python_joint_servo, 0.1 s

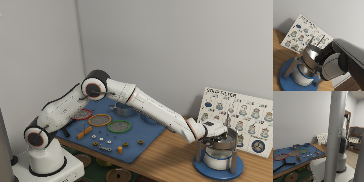R joints 53 43 79 64 54 -122, 665 -484 182, 39 2 -92, 92 1 39, 0, tips 20 54 175, 33 74 177, 9 73 178, -14 61 80, -31 60 72. Torso joints 519. Base. Camera -419 -1119 1036, 62 66 -42, 71 -70 -4
arm.servo_j([0.930, 0.755, 1.387, 1.114, 0.944, -2.121])
arm.gripper.move(0.000)
arm.move_thumb(0.020, 0.054, 0.175)
arm.move_index(0.033, 0.074, 0.177)
arm.move_middle(0.009, 0.073, 0.178)
arm.move_ring(-0.014, 0.061, 0.080)
arm.move_little(-0.031, 0.060, 0.072)
torso.move(0.519)
base.move(0.000, 0.000, 0.000)

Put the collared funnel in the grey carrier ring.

arm.servo_j([0.930, 0.759, 1.389, 1.124, 0.944, -2.133])
arm.move_thumb(0.024, 0.083, 0.163)
arm.move_index(0.030, 0.061, 0.172)
arm.move_middle(0.007, 0.052, 0.165)
arm.move_ring(-0.014, 0.061, 0.079)
